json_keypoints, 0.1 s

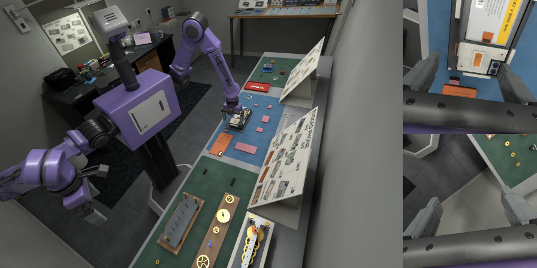R 370 -390 292, 0 0 -100, 97 -25 0, 94. L 332 362 46, 0 0 -100, 97 24 0, 94. Base. Camera 822 -306 801, -54 45 -71, 74 66 -14
{"right": {"points": [369.3, -389.4, 411.6, 314.5, -375.5, 291.3, 424.8, -404.1, 291.8]}, "left": {"points": [331.5, 361.7, 166.3, 386.9, 375.1, 46.3, 276.2, 348.3, 46.3]}, "base": [0.0, 0.0, 0.000]}

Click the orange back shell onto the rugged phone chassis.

{"right": {"points": [369.2, -389.5, 411.6, 314.4, -375.6, 291.3, 424.8, -404.2, 291.8]}, "left": {"points": [333.0, 361.5, 178.4, 388.5, 375.0, 58.5, 277.8, 348.2, 58.4]}, "base": [-0.1, 0.0, 0.000]}
